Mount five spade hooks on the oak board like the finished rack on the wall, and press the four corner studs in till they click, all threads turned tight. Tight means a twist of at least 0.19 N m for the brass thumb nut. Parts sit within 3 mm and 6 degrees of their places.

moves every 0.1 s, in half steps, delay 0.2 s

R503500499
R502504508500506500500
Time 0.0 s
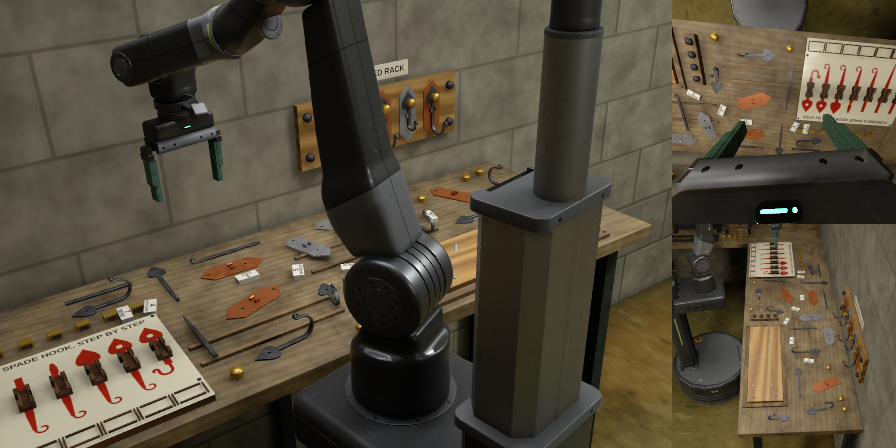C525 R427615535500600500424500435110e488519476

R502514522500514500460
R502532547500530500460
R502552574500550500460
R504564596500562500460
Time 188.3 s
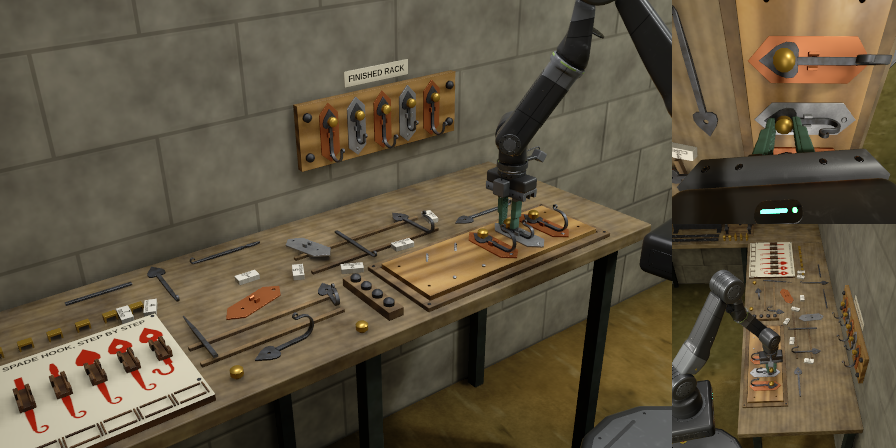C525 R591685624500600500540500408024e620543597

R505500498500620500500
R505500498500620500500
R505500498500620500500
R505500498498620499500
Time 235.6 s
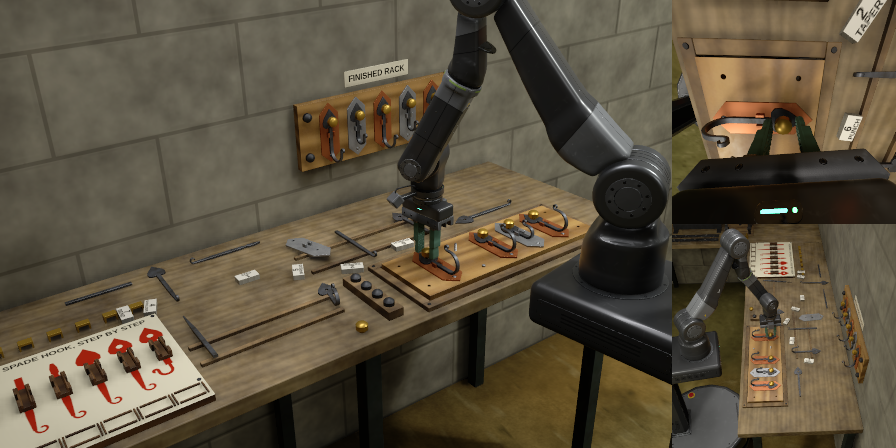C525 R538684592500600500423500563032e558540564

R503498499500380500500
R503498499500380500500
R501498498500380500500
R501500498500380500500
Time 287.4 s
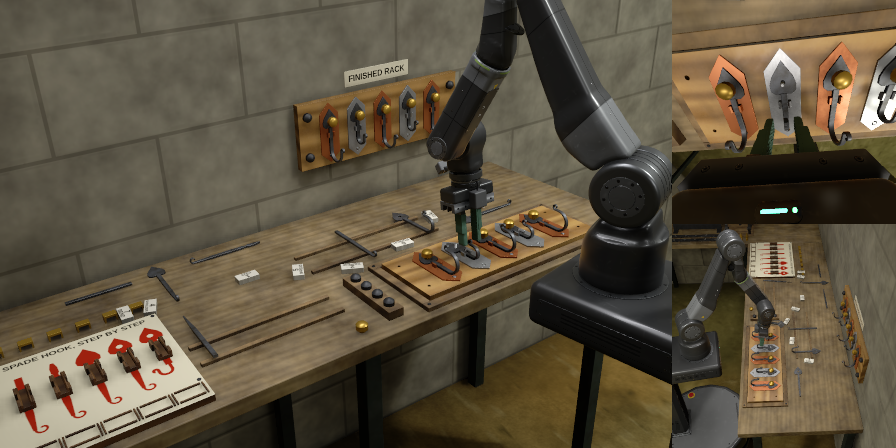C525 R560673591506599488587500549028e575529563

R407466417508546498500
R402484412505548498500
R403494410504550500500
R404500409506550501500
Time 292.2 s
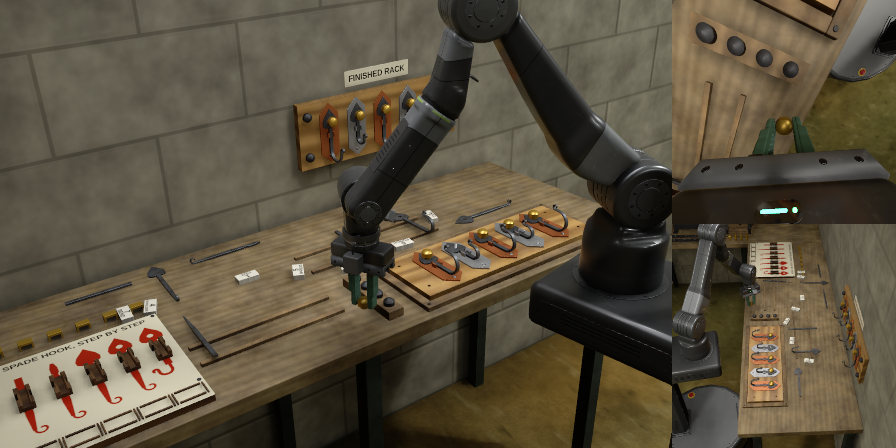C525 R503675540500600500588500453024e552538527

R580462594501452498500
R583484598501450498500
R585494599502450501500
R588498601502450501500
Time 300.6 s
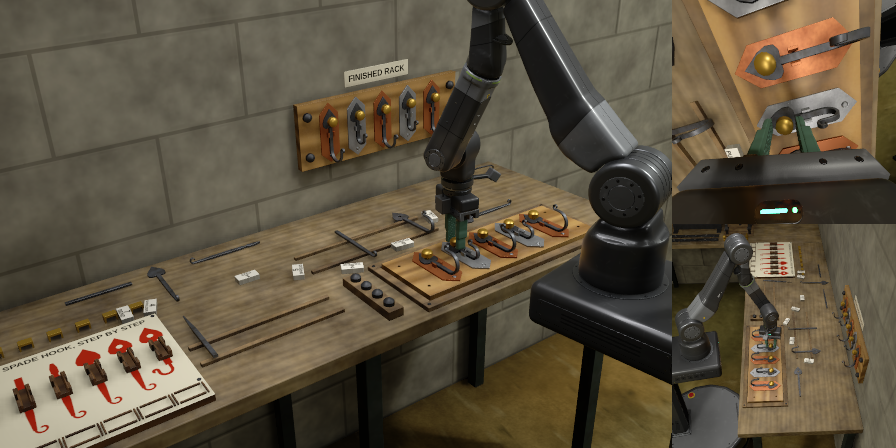C525 R556685603499600500555500416033e567539574

R501500498502380501500
R503500499502380501500
R503498499501380498500
R501498498501380498500
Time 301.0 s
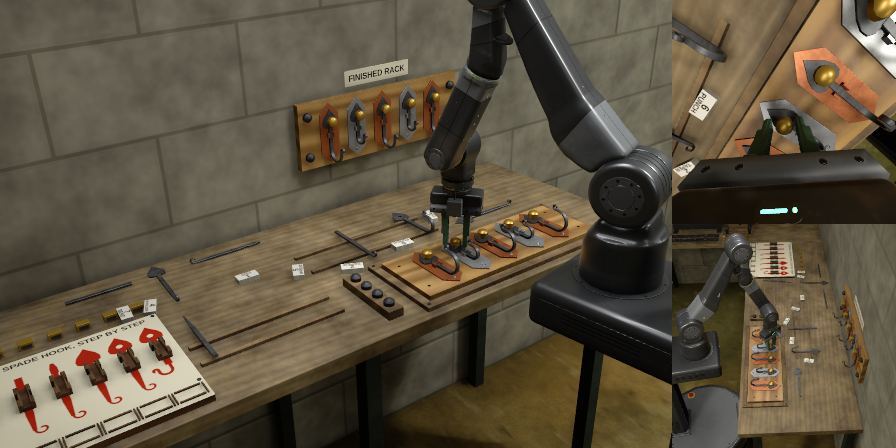C525 R556685603499600500600501491033e567539574

R500498500500388500489
R501500498500430500500
R503500499
R501498498502496501500
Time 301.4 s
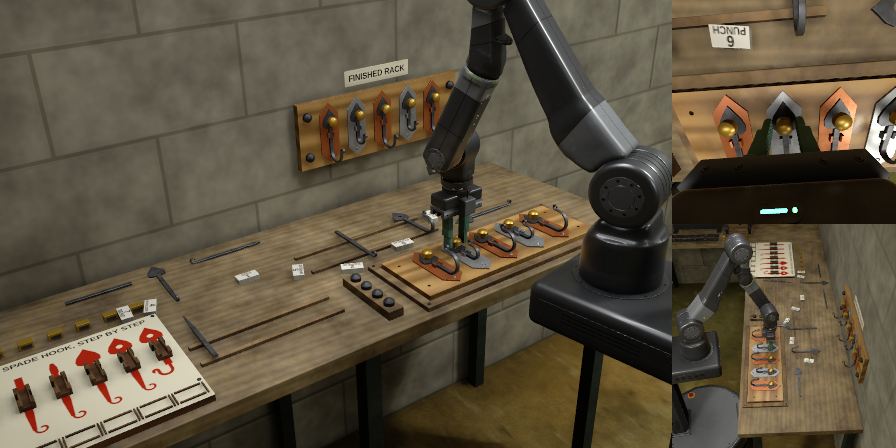C525 R556685603500600500579500561033e566539574

hold
hold
R503498499500500500497
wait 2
R503498499499550502500
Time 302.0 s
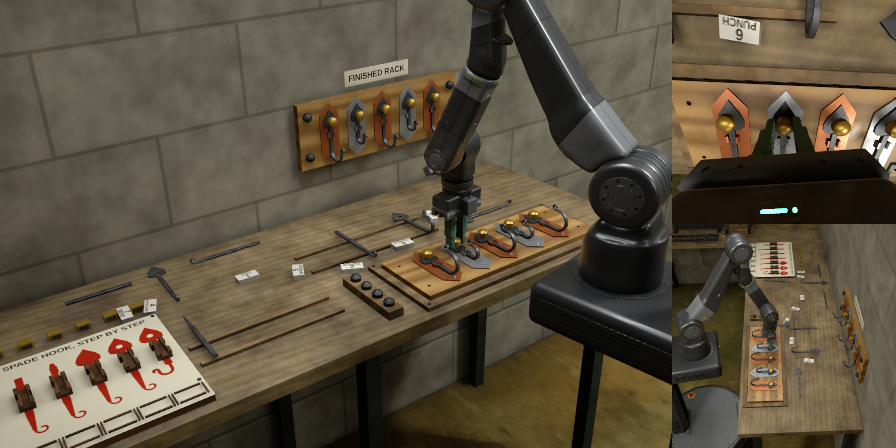C525 R556685603500600501578500563024e566539574

R501498498499600502500
R501498498500620500500
R501498498498620499500
R501498498497620501500
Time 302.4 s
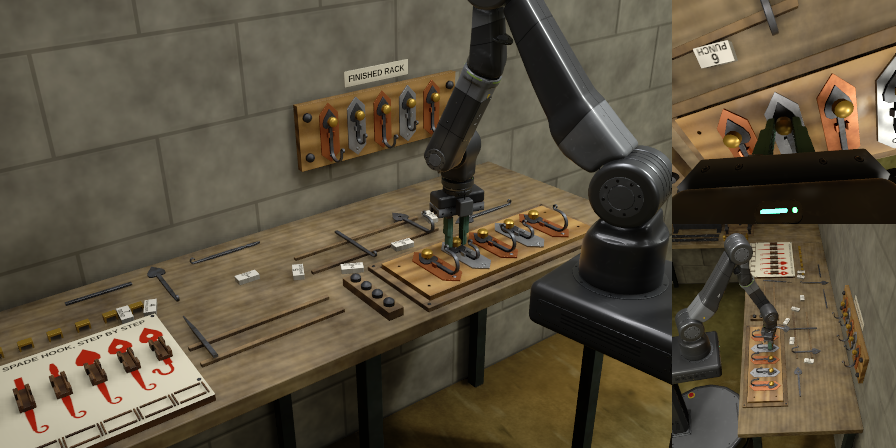C525 R556685603499600501600501509024e566539574

R501498498499620502500
R500498500500620500500
R500498500500620500500
R500498500500620500500
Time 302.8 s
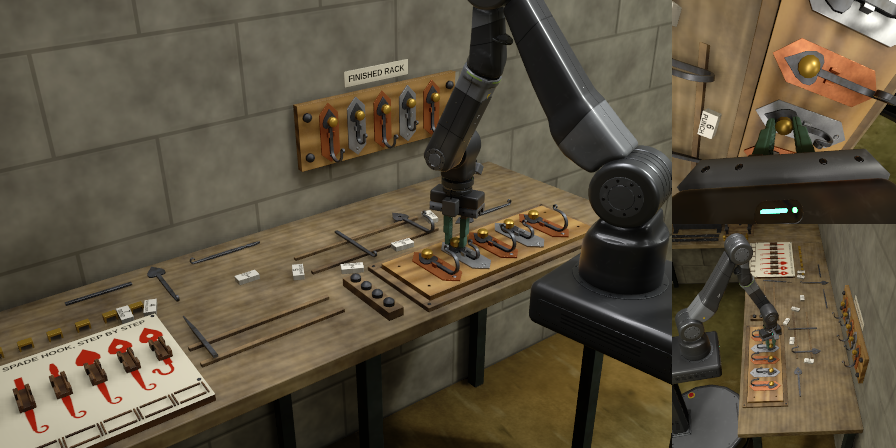C525 R556685603500600500569500428024e567539574

R500498500499620502500
R500498500499620502500
R500498500500620500500
R500498500500620500500
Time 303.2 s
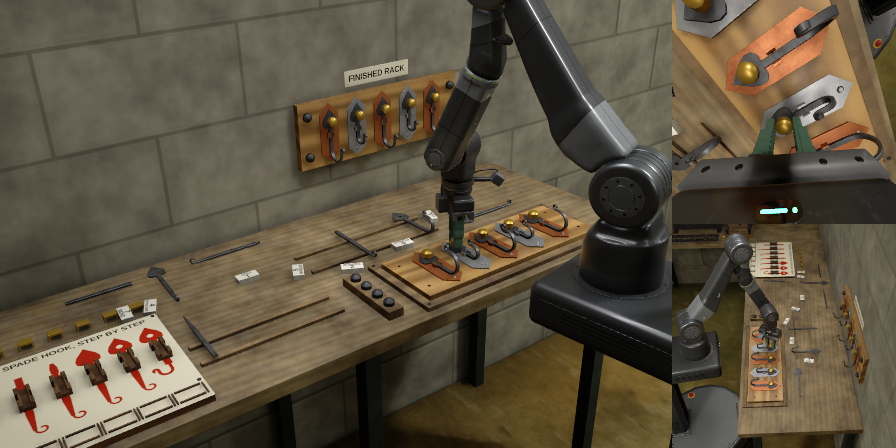C525 R556685603499600500487500401024e567539574

R500498500499620502500
R500498500499620502500
R500500500500620500500
R500500500500620500500
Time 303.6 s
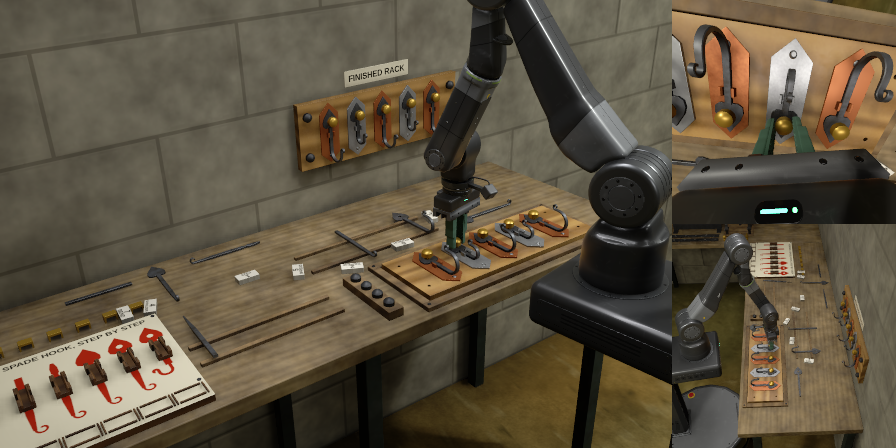C525 R556685603500600500414500448024e566539574

R500500500499620502500
R502500501499620502500
R502500501500620500500
R502500501500620500500
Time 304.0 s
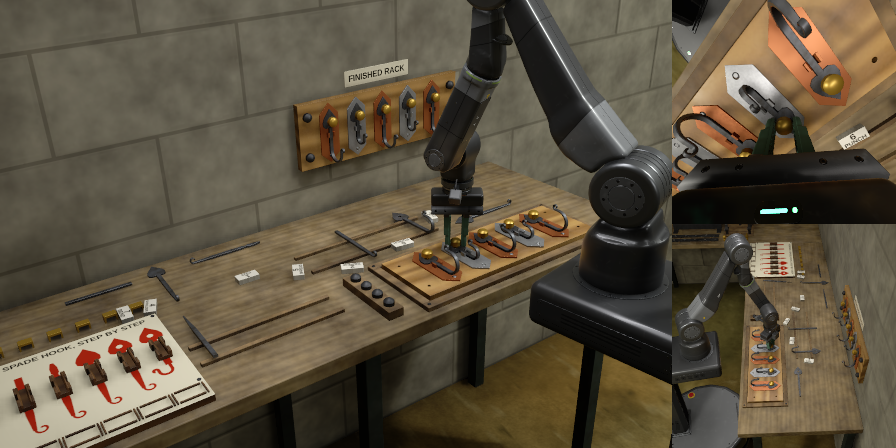C525 R556685603499600500406500535024e566539574

R502500501500620500500
R502500501500620500500
R502500501500620500500
R502500501500620500500
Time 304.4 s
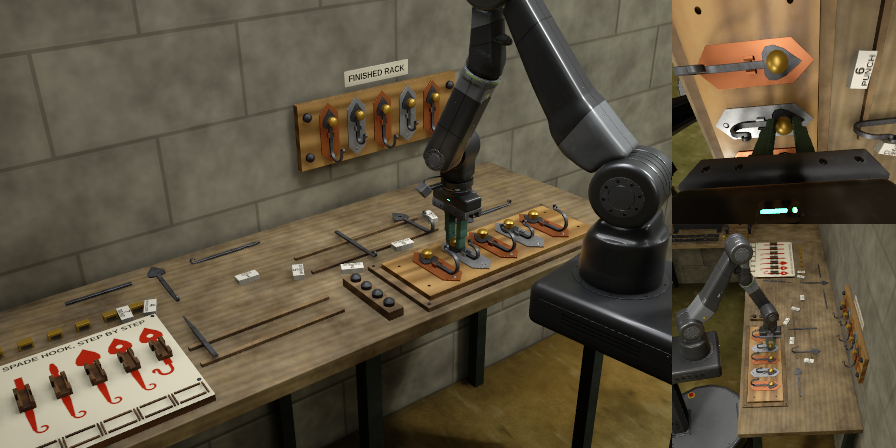C525 R556685603500600500469500595024e566539574

R502500501500612500509
R502500501500570500500
hold
hold
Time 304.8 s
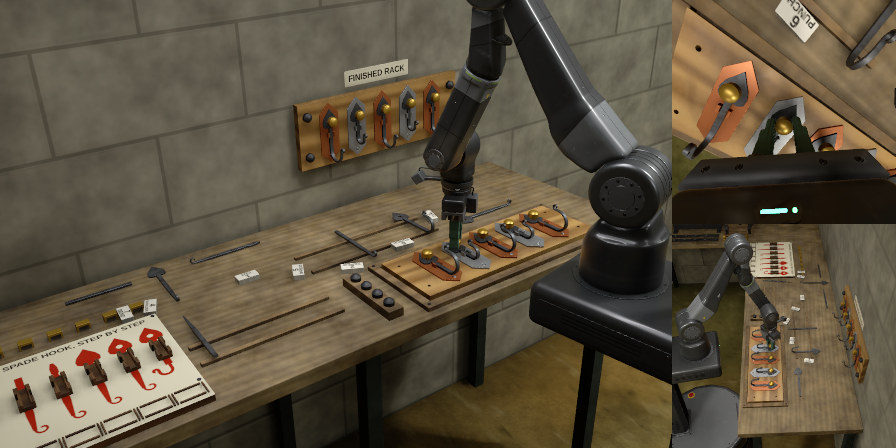C525 R556685603500600500542500591024e566539574

R501498498502492501500
R502498496502450501500
R502498496500406500500
R503500499500384500500
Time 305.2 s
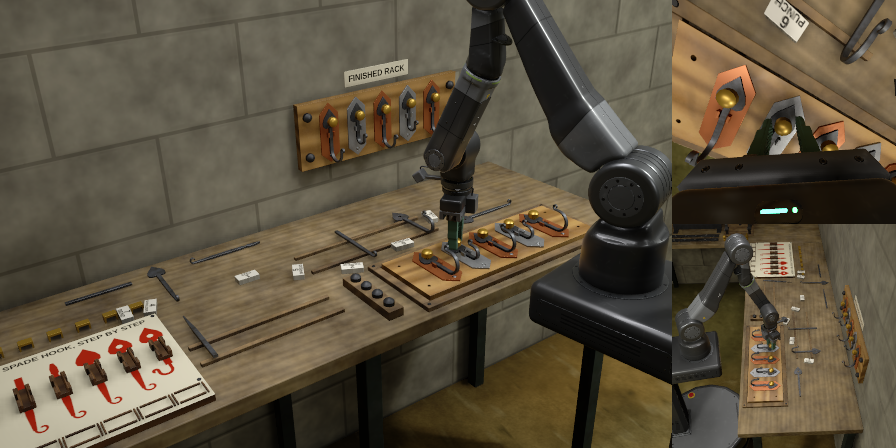C525 R556685603499600501528500596033e566539574

R502500501500380500500
R501498498500380500500
R501498498502380501500
R501498498502380501500
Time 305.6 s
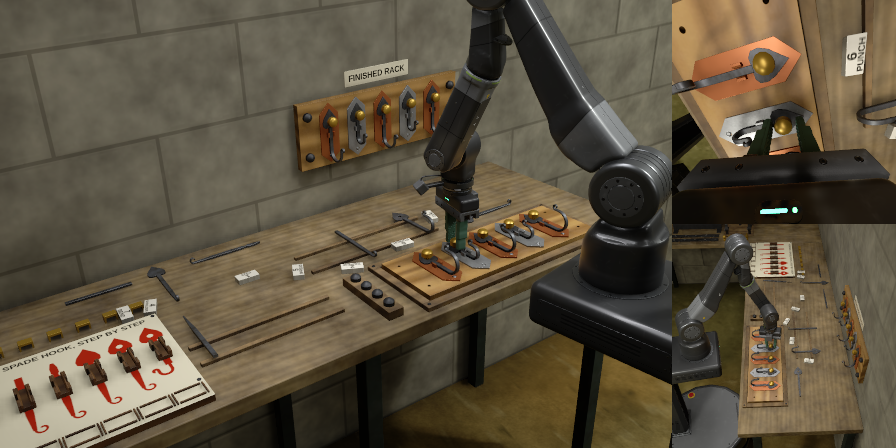C525 R556685603499600500444500583033e566539574

R503500499501380498500
R501500498501380498500
R501498498500380500500
R503498499500380500500
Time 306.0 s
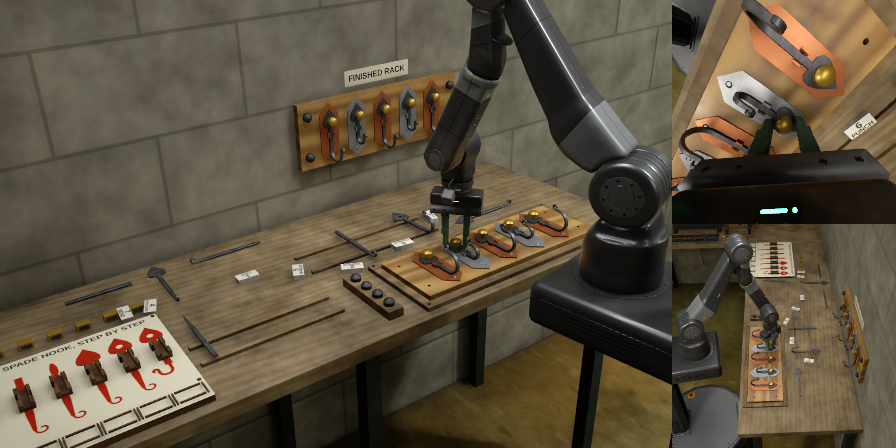C525 R556685603500600500400500508033e566539574

R502498501502380501500
R501500498502380501500
R501500498501382498500
R501498498501382498500
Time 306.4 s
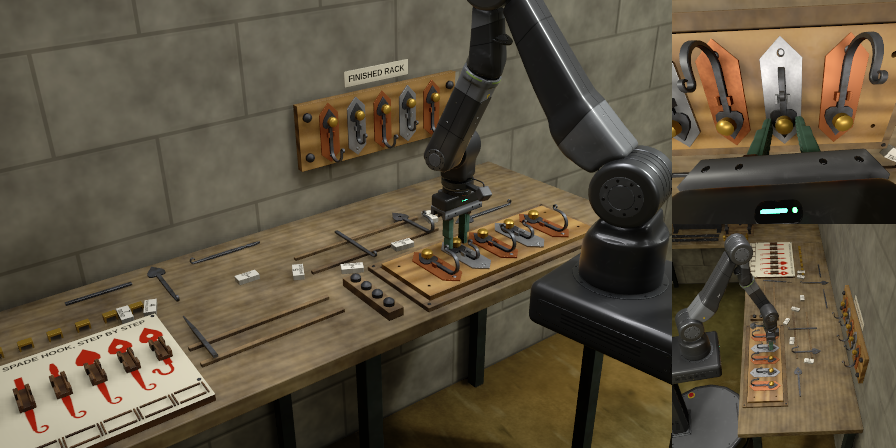C525 R556685603499600500431499427033e566539574

R501498498500380500500
R503498499500380500500
R503500499502380501500
R501500498502380501500
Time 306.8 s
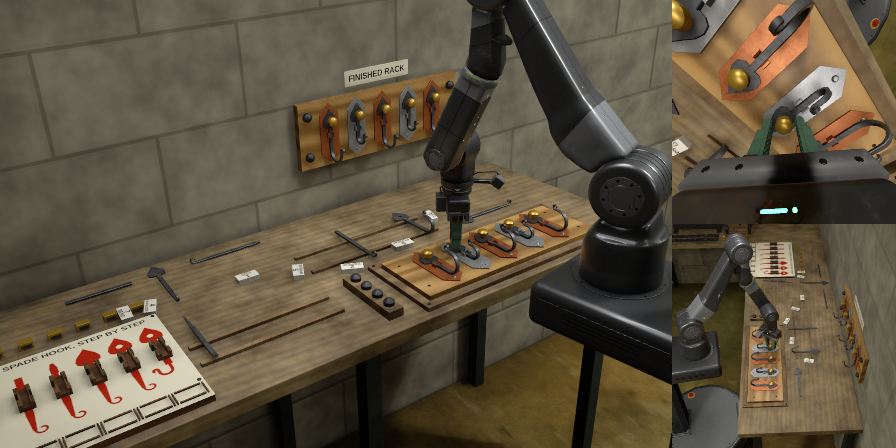C525 R556685603500600500514500401033e566539574

R501498498501380498500
R500498500501380498500
R502498501500380500500
R503500499500380500500
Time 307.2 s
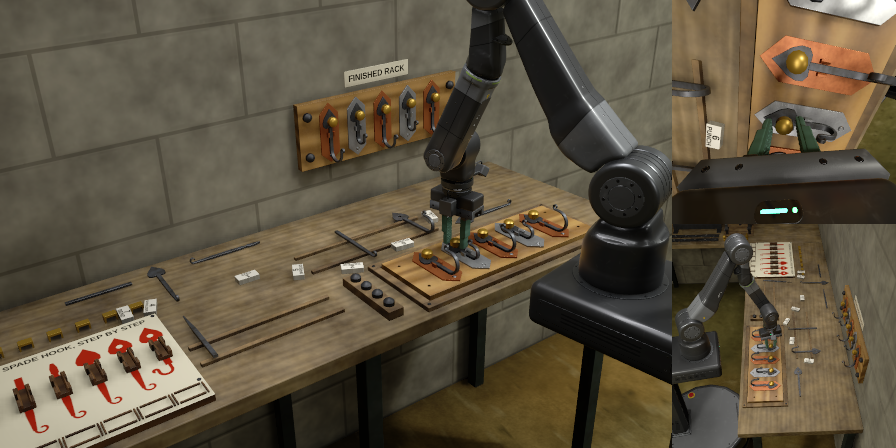C525 R556685603500600500586500449033e566539574

R501500498502380501500
R501498498502380501500
R503498499500390500489
R503498499500430500500
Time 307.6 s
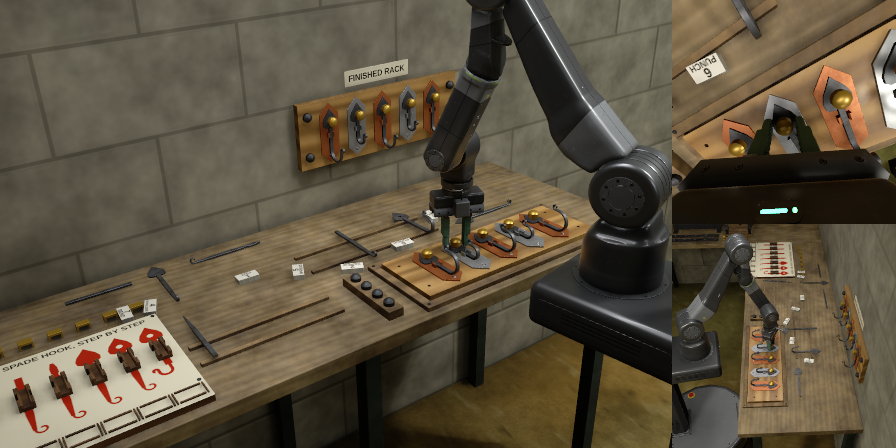C525 R556685603499600500593500536033e566539574

hold
hold
R501500498500500500500
hold
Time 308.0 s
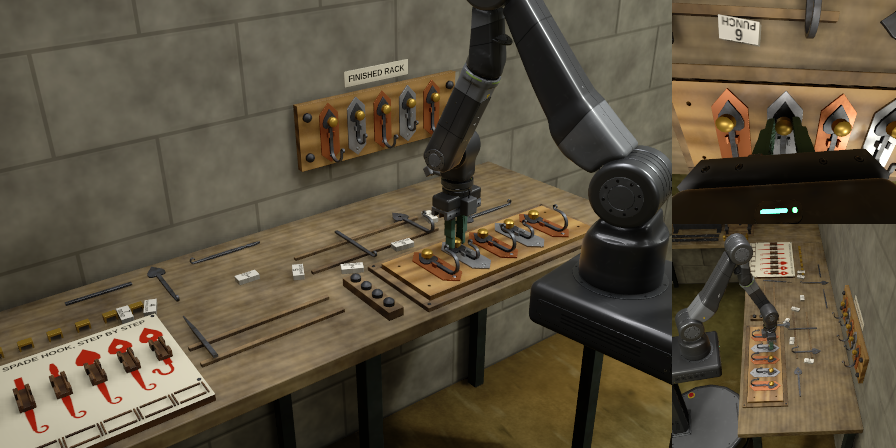C525 R556685603500600500578500563024e566539574

R501500498500500500497
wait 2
R503500499500550500500
R503500499500600500500
R501500498499620502500
R501500498499620502500
R501500498500620500500
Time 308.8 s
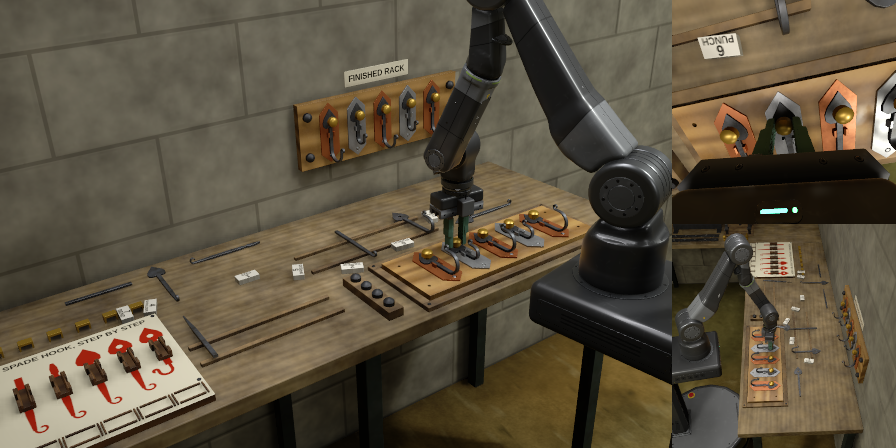C525 R556685603500600500598500520024e566539574

R501500498500620500500
R501500498499620502500
R501500498499620502500
R500500500499620502500
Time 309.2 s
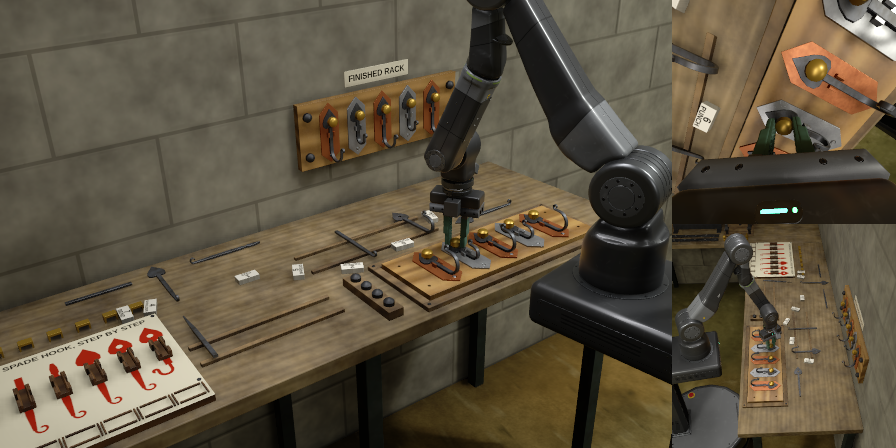C525 R556685603500600501577501436024e566539574

R500500500499620502500
R500500500499620502500
R500500500498620499500
R500500500498620499500
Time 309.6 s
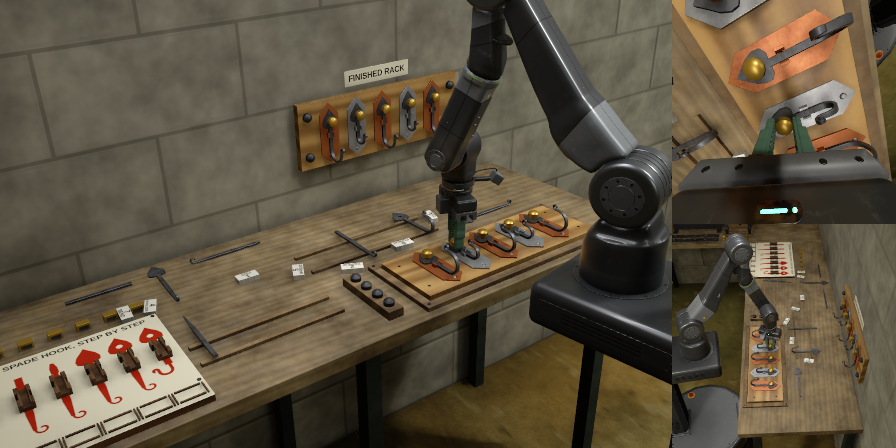C525 R556685603499600501498501400024e566539574

R500500500499620502500
R500500500501620503500
R500500500500620500500
R500500500499620502500
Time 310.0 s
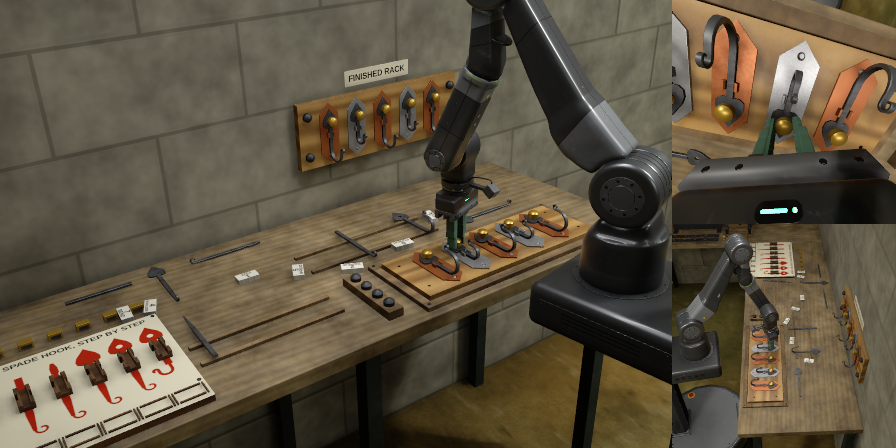C525 R556685603500600500421500439024e566539574

R500500500499620502500
R502500501500620500500
R502500501500620500500
R502500501499620502500
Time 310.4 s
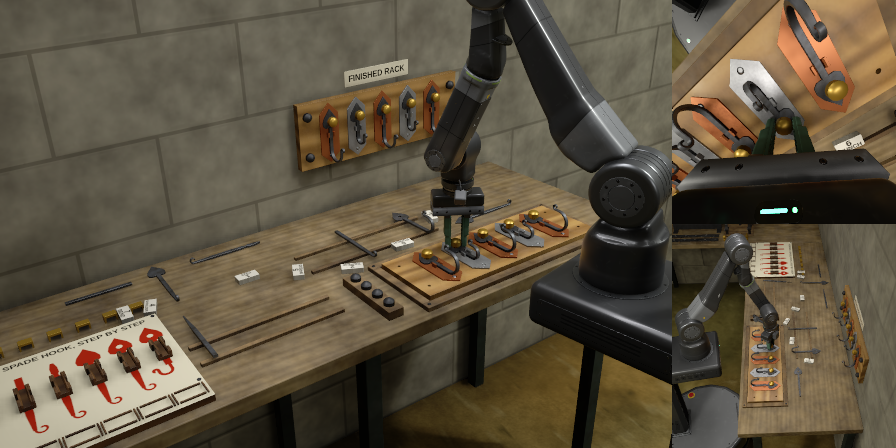C525 R556685603500600500403500524024e566539574

R502500501499622502500
R502500501500620500500
R502500501500620500500
R502500501500620500500
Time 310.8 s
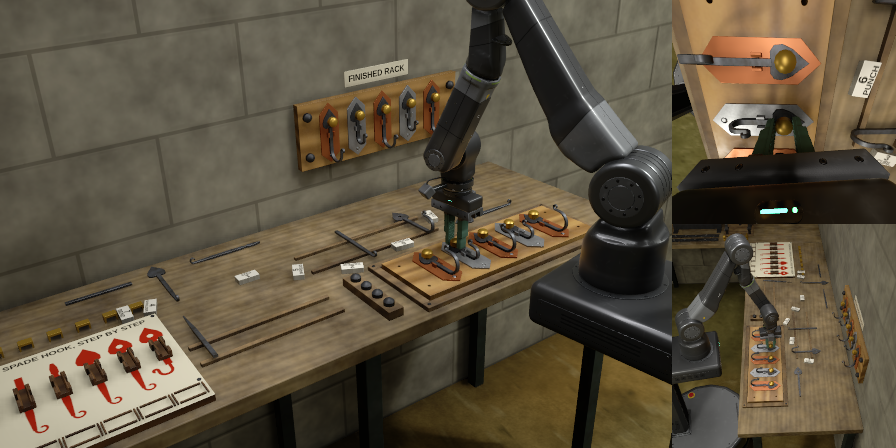C525 R556685603499600500459500591024e566539574

R502500501500612500508
R503500499500570500500
R503500499500526500500
hold
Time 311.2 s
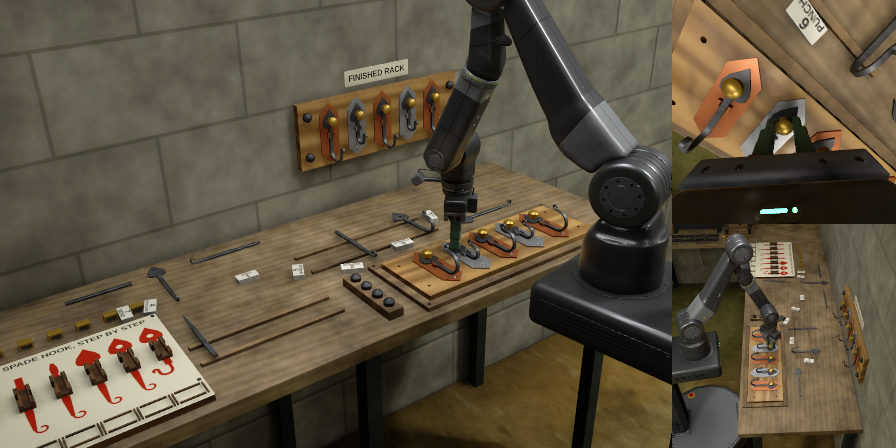C525 R556685603499600500539500592024e566539574

hold
hold
R501498498500492500500
R501498498500450500500
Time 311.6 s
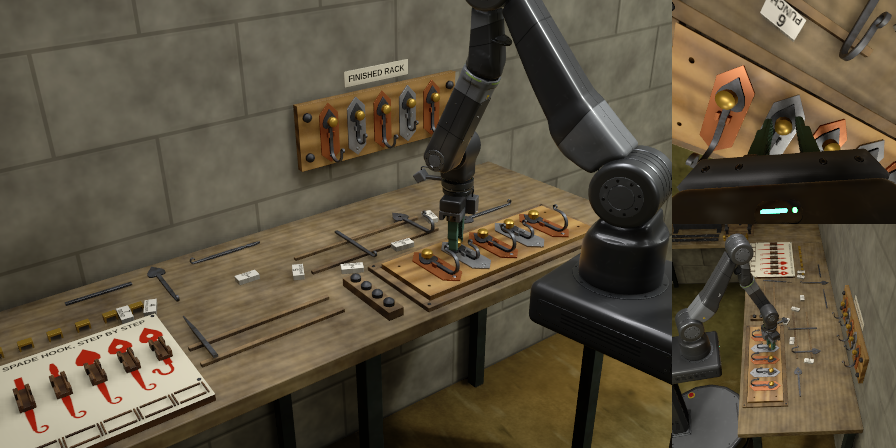C525 R556685603499600500544500590032e566539574

R500498500502404501500
R500498500502384501500
R501500498500382500500
R501500498500380500500
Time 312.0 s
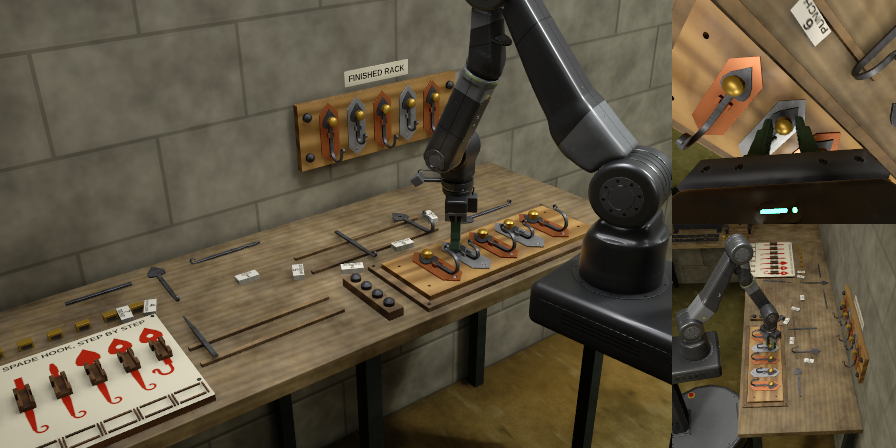C525 R556685603499600500498500600032e566539574

R503498499500380500500
R503498499503380499500
R501500498503380499500
R501500498500380500500
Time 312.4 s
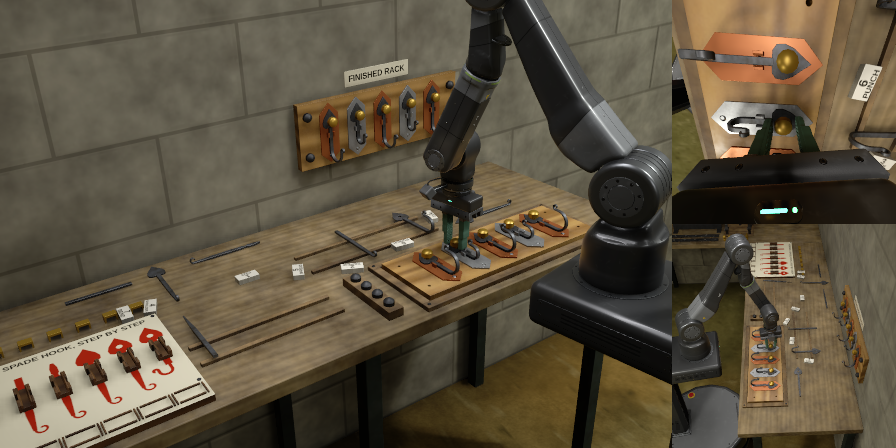C525 R556685603499600500421499561032e566539574

R503498499500380500500
R503498499500380500500
R501498498500380500500
R501500498501380498500
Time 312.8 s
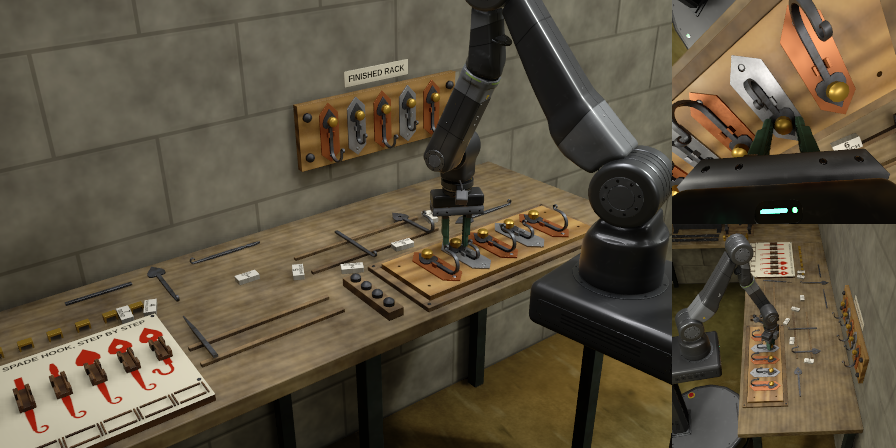C525 R556685603499600500403499476032e566539574

R501500498503380499500
R501498498502380501500
R503498499500382500500
R503498499500382500500
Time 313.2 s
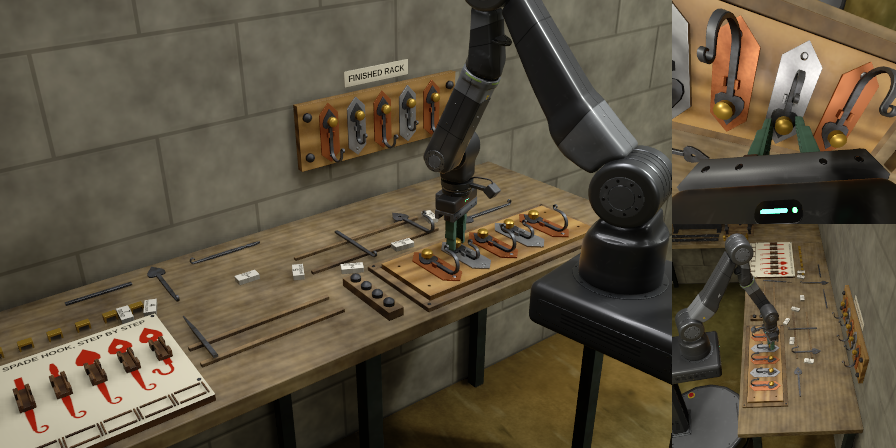C525 R556685603499600501459500409032e566539574

R500500500500380500500
R500500500502380501500
R501498498503380499500
R503498499503380499500
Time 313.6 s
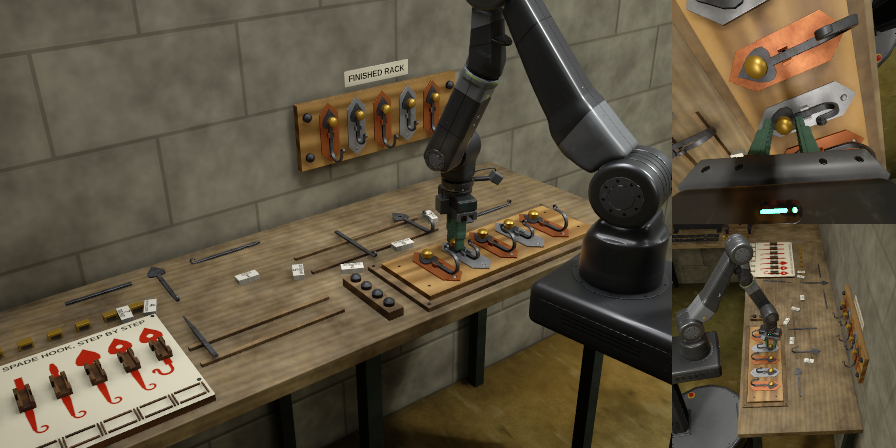C525 R556685603499600500545500411032e566539574

R503498499500380500500
R503500499500380500500
R501500498500380500500
R501498498502380501500
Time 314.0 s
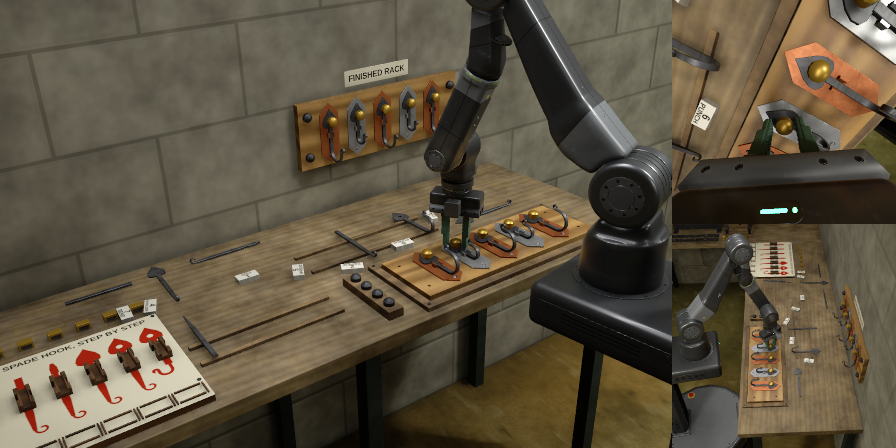C525 R556685603499600500598501479032e566539574

R501498498502388501489
R501498498500430500500
R501500498500474500500
hold
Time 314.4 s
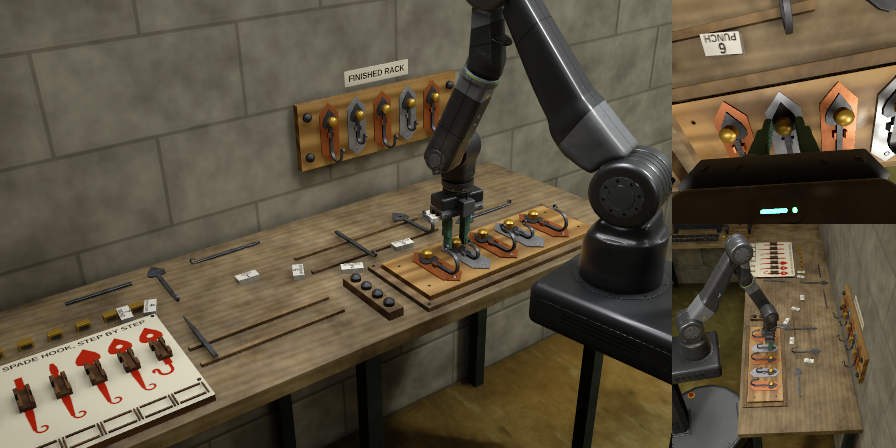C525 R556685603499600500581501558032e566539574

hold
hold
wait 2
R503500499500550500500
R503500499500600500500
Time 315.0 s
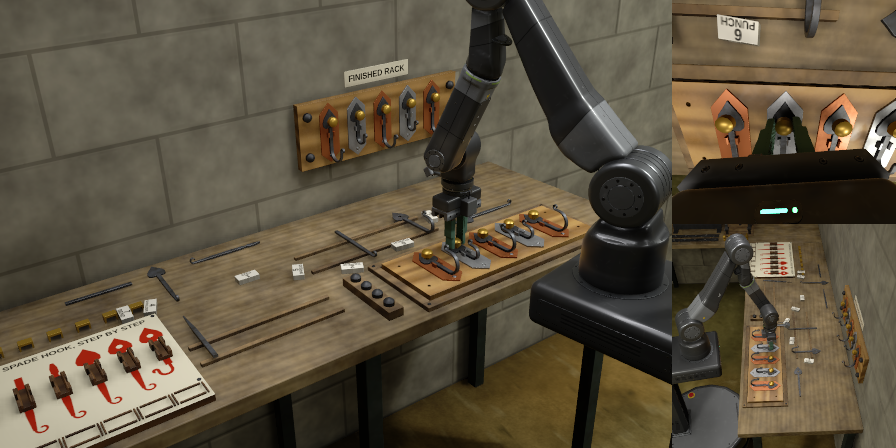C525 R556685603499600500578501562024e566539574

R501500498500620500500
R501500498500620500500
R501500498499620502500
R501500498499620502500
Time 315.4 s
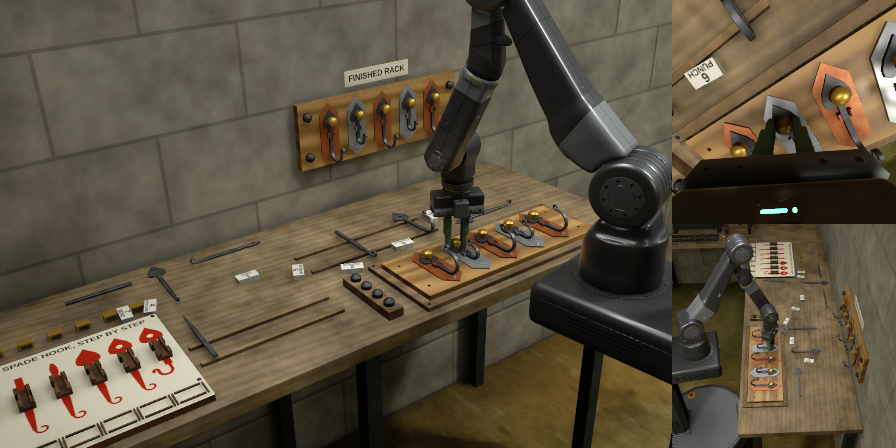C525 R556685603500600501599501486024e566539574

R501500498497620501500
R500500500497620501500
R500500500500620500500
R500500500500620500500
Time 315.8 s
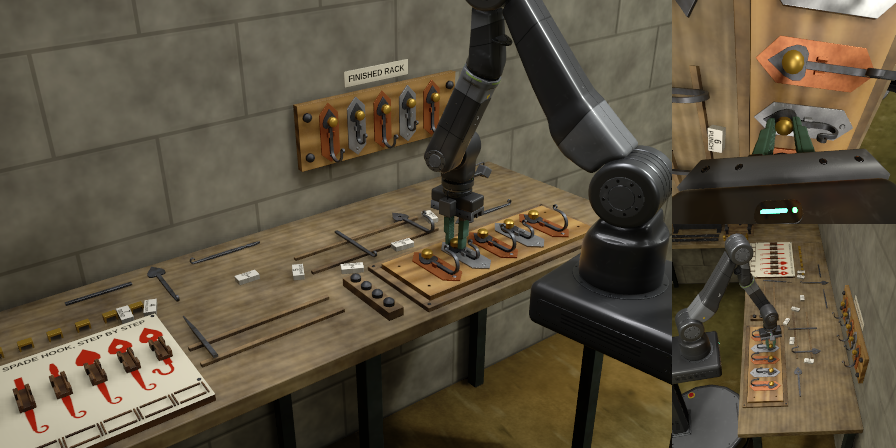C525 R556685603499600500550500414024e566539574

R500500500500620500500
R500500500499620502500
R500500500499620502500
R500500500500620500500
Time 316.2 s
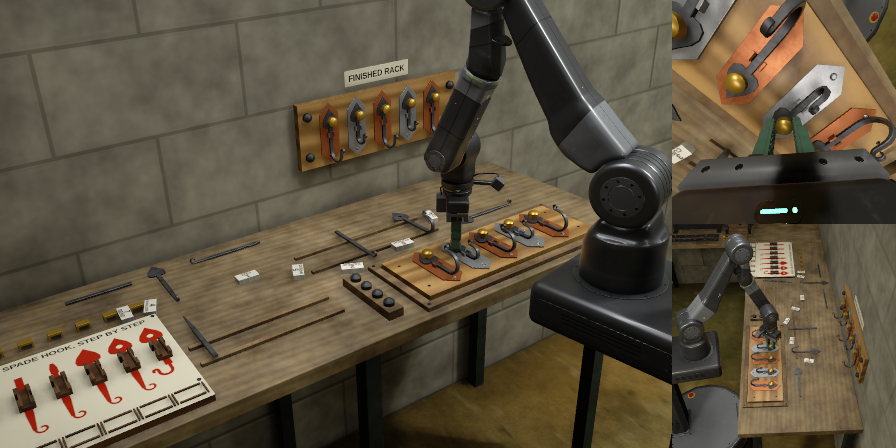C525 R556685603500600500464500407024e566539574

R500500500500620500500
R500500500499620502500
R500500500499620502500
R500500500499620502500
